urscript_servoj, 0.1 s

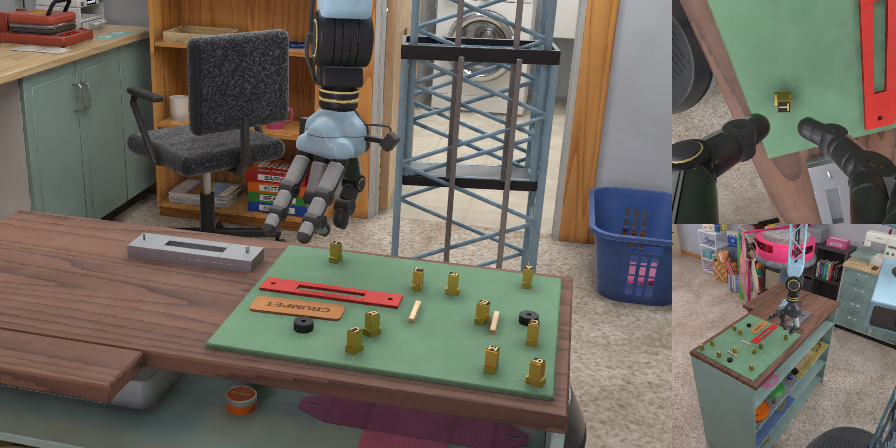R joints 26 70 -2 110 -41 -4 42, 543 -253 877, 5 -2 -100, 89 -46 6, 26, tips 0 -26 176, 30 123 158, 0 23 178, -30 123 159. Torso joints 841. Camera 1850 -148 1359, -93 -7 -35, -9 100 3
servoj([0.4475, 1.2155, -0.0400, 1.9180, -0.7082, -0.0619, 0.7252])
rq_move(212)
set_thumb([0.000, -0.026, 0.176])
set_index([0.030, 0.123, 0.158])
set_middle([0.000, 0.023, 0.178])
set_ring([-0.030, 0.123, 0.159])
set_torso([0.841])

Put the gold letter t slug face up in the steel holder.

servoj([0.4315, 1.2176, -0.0559, 1.9215, -0.7085, -0.0795, 0.7200])
set_index([0.030, 0.126, 0.157])
set_middle([0.000, 0.024, 0.178])
set_ring([-0.030, 0.125, 0.156])
